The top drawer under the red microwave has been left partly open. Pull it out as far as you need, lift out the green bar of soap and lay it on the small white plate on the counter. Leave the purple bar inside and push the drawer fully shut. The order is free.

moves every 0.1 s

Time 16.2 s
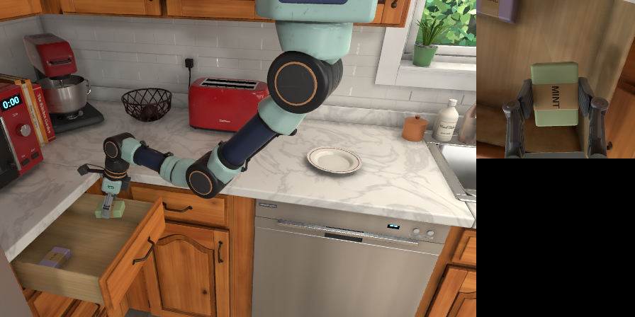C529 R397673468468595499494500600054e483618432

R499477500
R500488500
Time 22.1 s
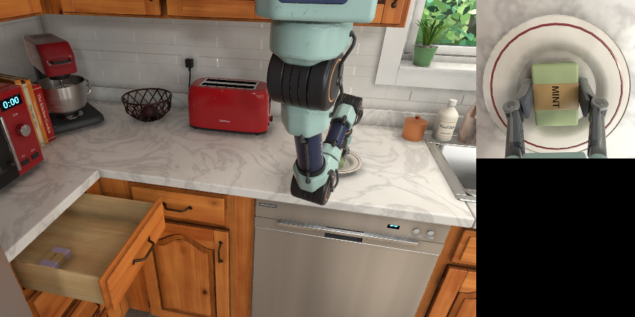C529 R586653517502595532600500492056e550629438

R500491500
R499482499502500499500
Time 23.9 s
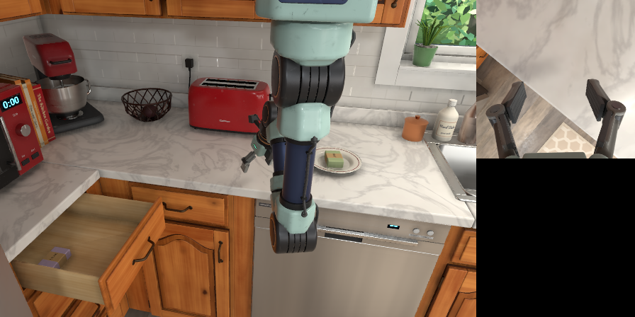C529 R512642482479590538586499551078e532637400

R447505476500480504500
R447506476500479504500
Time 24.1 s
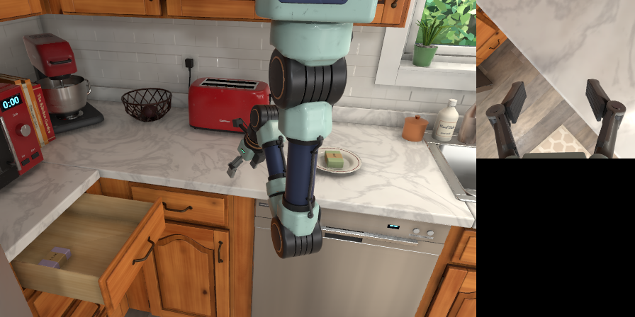C529 R501643477472589535578500563078e534636397

R447507476500479503500
R447508476500480503500
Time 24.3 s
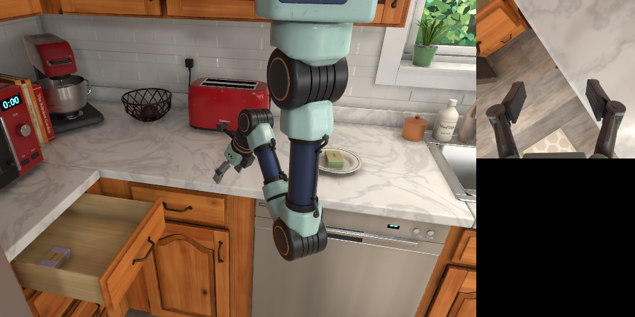C529 R489644472466589530567501574078e535636397

R448508476499481504500
R448510476499481504500
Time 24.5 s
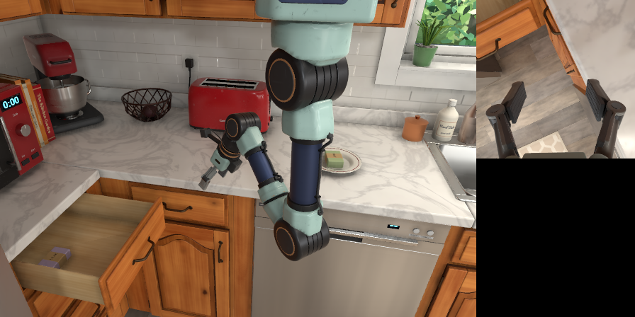C529 R478646467460588525557502582078e536636398

R451515475499483504500
R454521472498484505500
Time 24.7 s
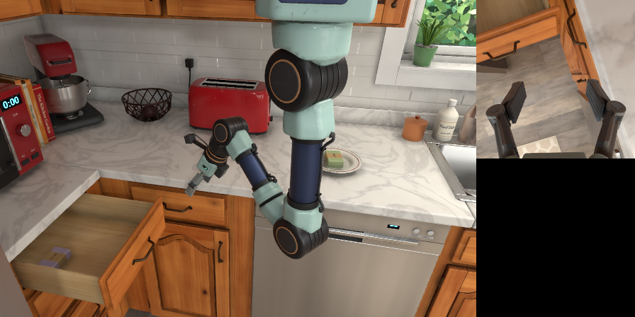C529 R468649462456588520546503589078e536636400

R460528470498486505500
R466534469498489505500
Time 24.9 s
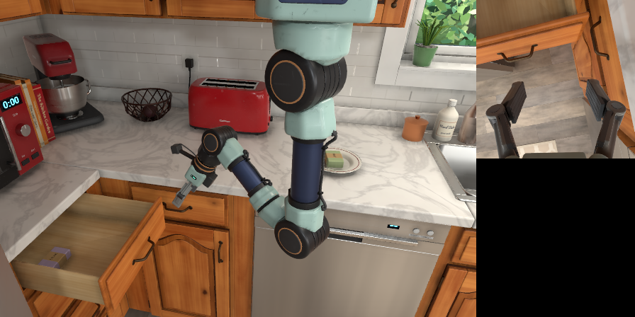C529 R459655456452587514536505593078e538636400

R473540469497491504500
R479542470497493504500
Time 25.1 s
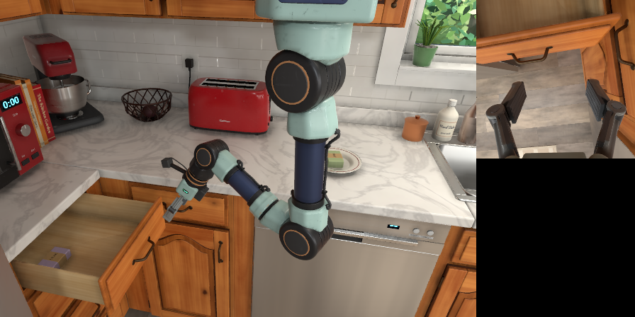C529 R453663449449586509530508595078e540636399

R481544470498494504500
R481542473498494503500
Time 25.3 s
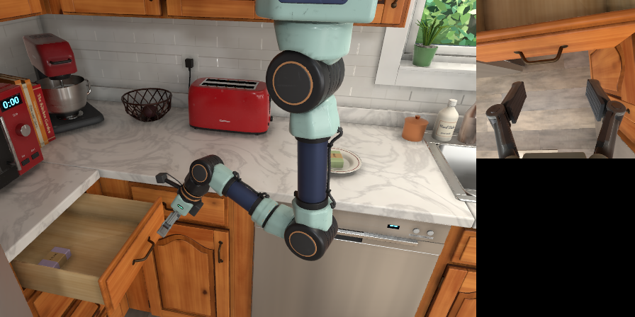C529 R449672443447585506526510596078e543636399

R476532482498496502500
R471519492499498502500
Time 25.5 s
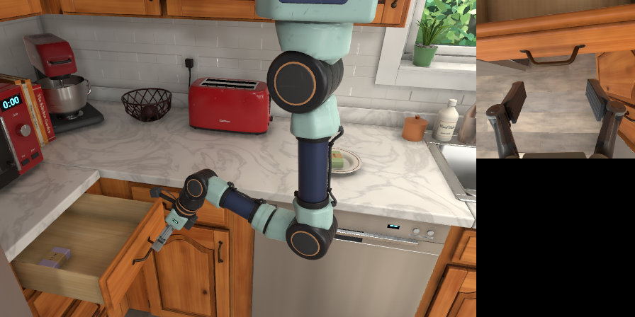C529 R444680439446584503523511597078e542636400

R467509500
R466503505
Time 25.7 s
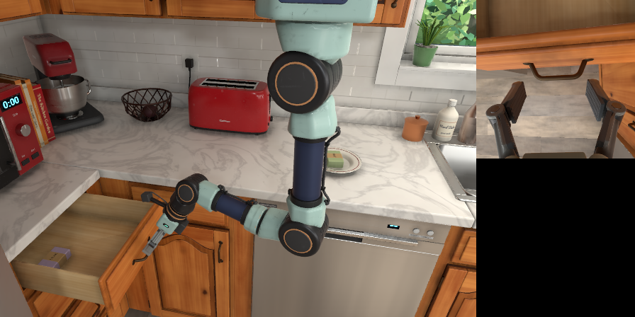C529 R439682439445584503522512597078e537637403

R464500508500500502500
R461500508500500503500
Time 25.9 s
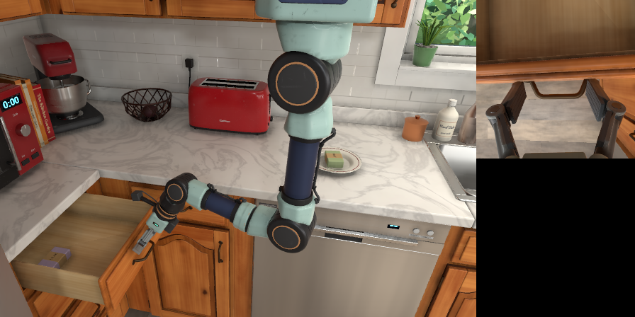C529 R430682440445583502522512597079e531637406

R454500510501500505500
R448500511502501507500
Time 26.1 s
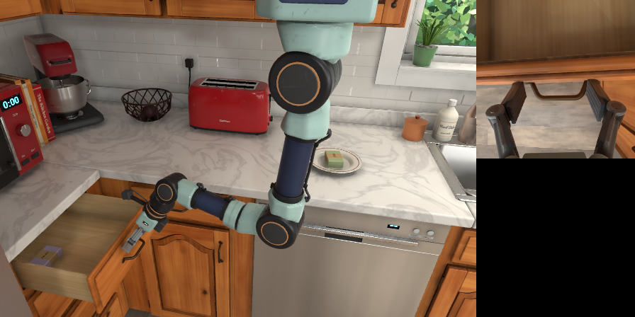C529 R420682442442582503522512597078e524636410

R446500512502501509500
R447500512502501509500
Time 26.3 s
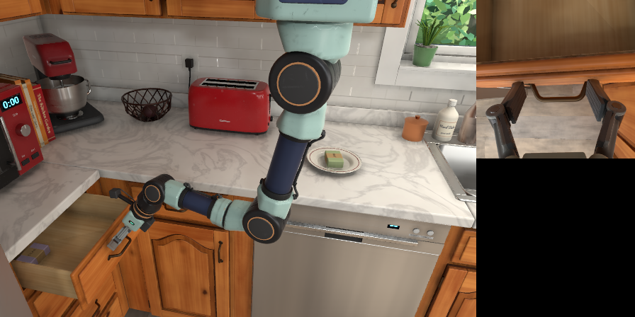C529 R409683445437578504522512597078e516635413

R447500512502501509500
R448499511502501508500
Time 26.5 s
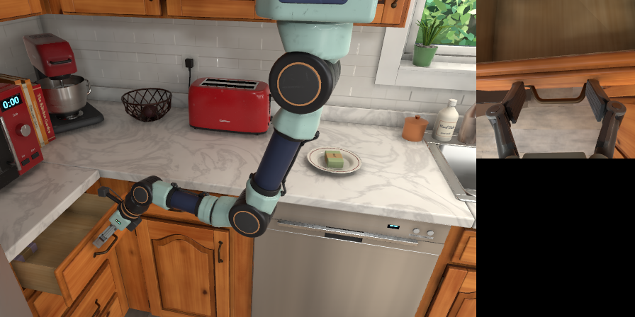C529 R397683448433574506522512597078e507633416

R448500511502501508500
R449499511502501508500
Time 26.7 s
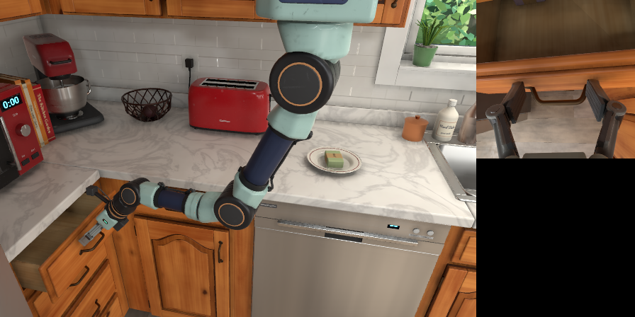C529 R386683450429570507522512597078e498629419

R454500510502501507500
R459499509501501505500
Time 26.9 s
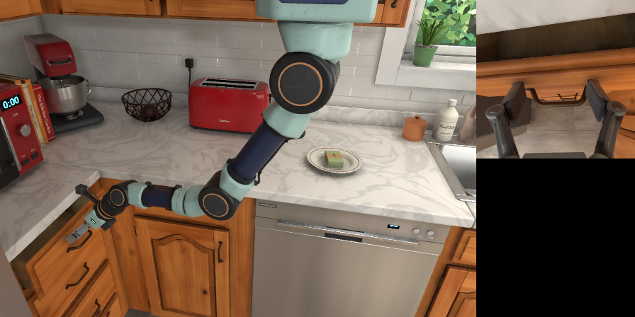C529 R376683452425566509522512597078e489624422

R470499506
R480499505
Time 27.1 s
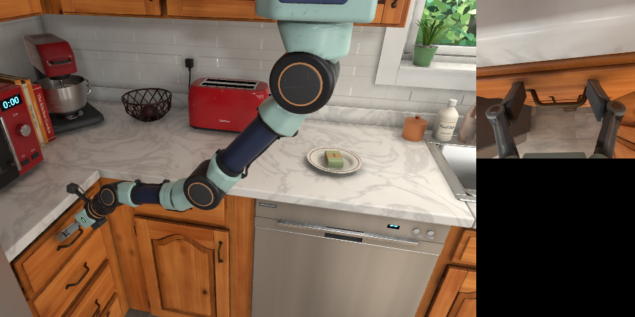C529 R370683453424564509522513597078e481619424

R486500503
R488500503
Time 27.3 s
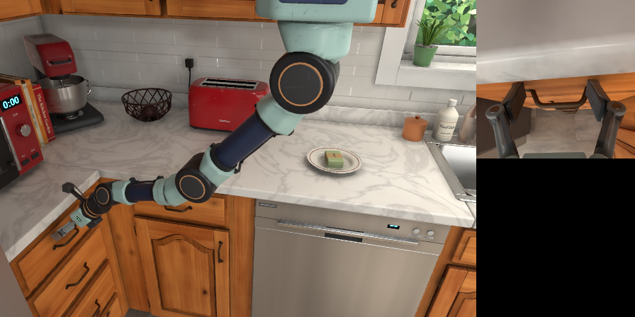C529 R367683454424564509522513597078e476615426

R492500502
R495499501501500501497
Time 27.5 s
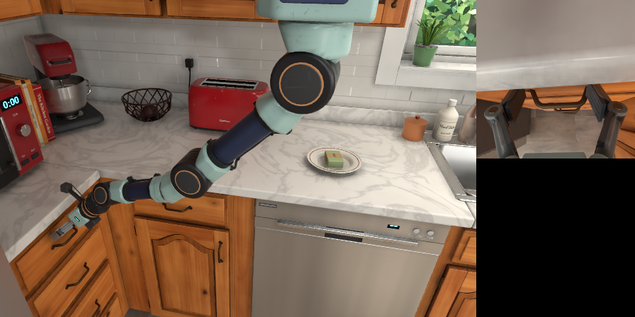C529 R365683455424564509522512597080e474613426

hold
R495499501500500500500
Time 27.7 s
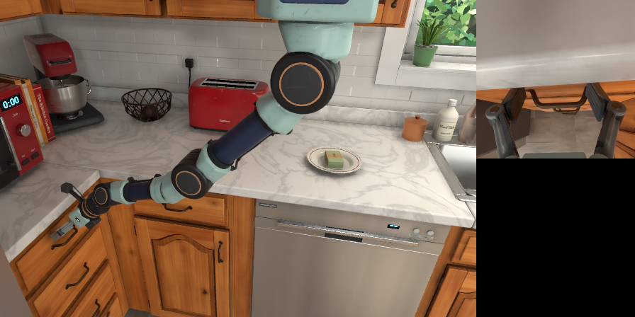C529 R365683455424564509522512597079e475614426

hold
hold
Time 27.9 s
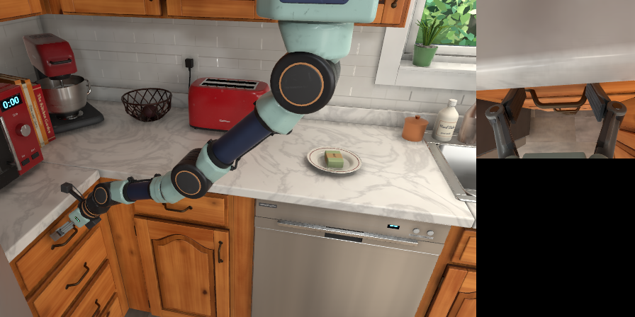C529 R365683455424564509522512597079e474614426

R502496499500500500517
R510492497
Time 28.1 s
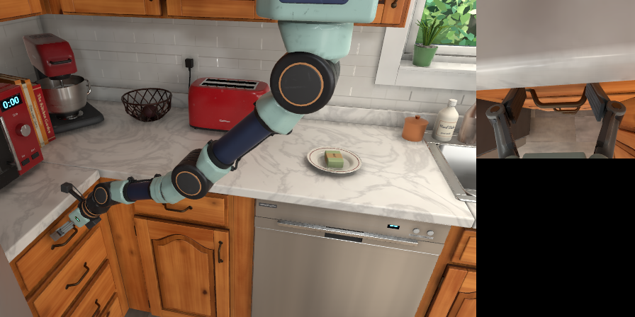C529 R365682455424564509522512597078e476615426

R525488494
R540485492
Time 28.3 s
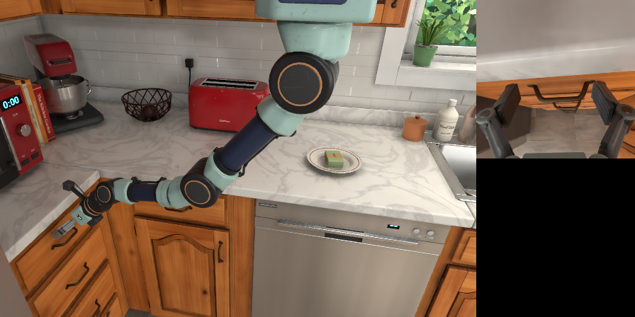C529 R369680453424564509522512597096e483621423

R546482490
R543482490
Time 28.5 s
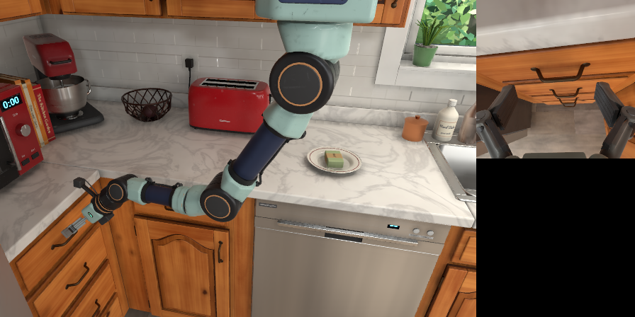C529 R379676451424564509522512597096e495628420

R532487493
R521492496
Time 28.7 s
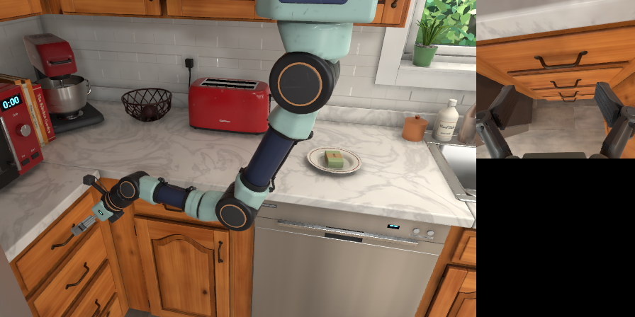C529 R387673450424564509522512597096e503631417

R510496498
hold
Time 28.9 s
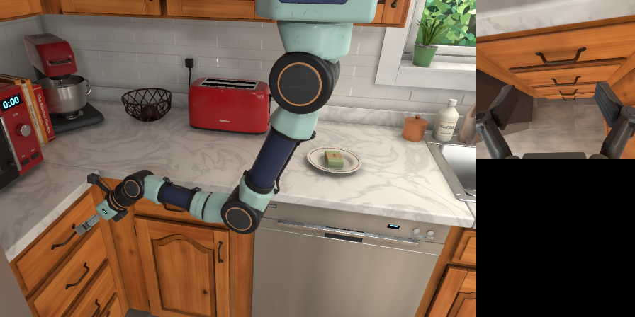C529 R389672449424564509522512597096e505632416

R501500500
hold
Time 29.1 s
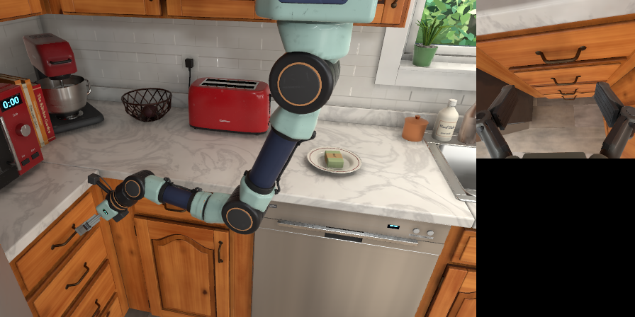C529 R389672449424564509522512597096e505632416

hold
hold
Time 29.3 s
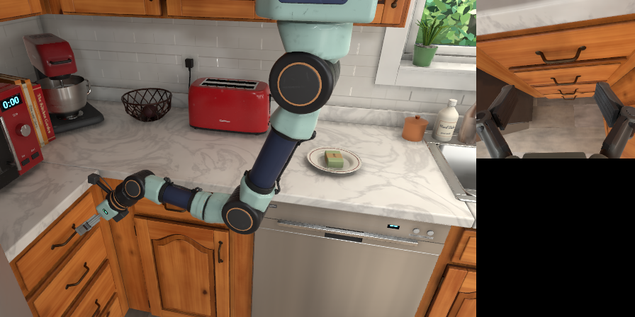C529 R390672449424564509522512597096e505632416

hold
hold
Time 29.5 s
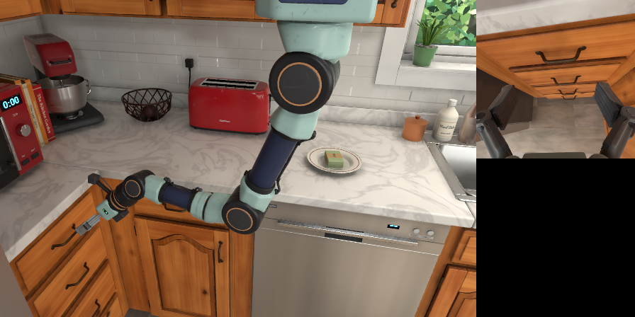C529 R390672449424564509522512597096e505632416

hold
hold
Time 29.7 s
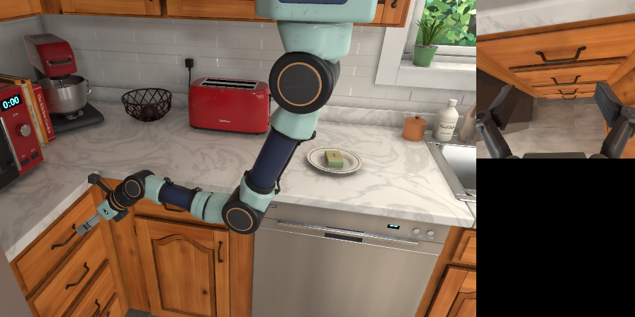C529 R390672449424564509522512597096e505632416

done
